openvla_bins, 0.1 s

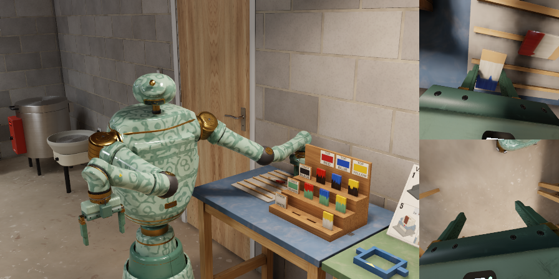R -331 299 1368, 3 96 28, 80 -19 57, 110. L 462 203 2234, -2 97 24, -54 -22 81, 44. Base. Camera 1663, -3 -96 -29

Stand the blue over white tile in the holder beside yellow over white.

128 128 128 128 128 128 255 114 131 118 128 125 127 81 128 128 128
